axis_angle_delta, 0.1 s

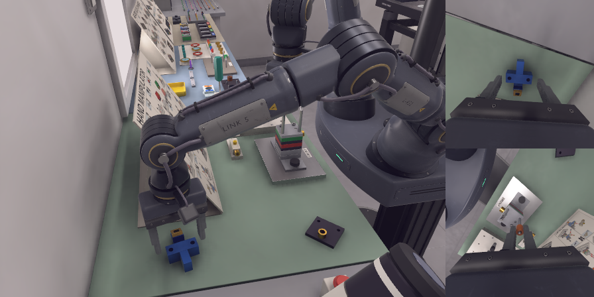R 351 63 954, 0 0 -100, 72 69 -1, 15. L 629 319 828, 0 0 -100, 97 23 0, 76. Base. Camera 587 753 1323, -10 -82 -56, -99 14 -4

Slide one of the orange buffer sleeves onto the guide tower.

right position: 0.0 0.0 -0.9; gripper: 0.0
left position: 0.0 0.0 0.0
base: 0.0 0.0 0.0
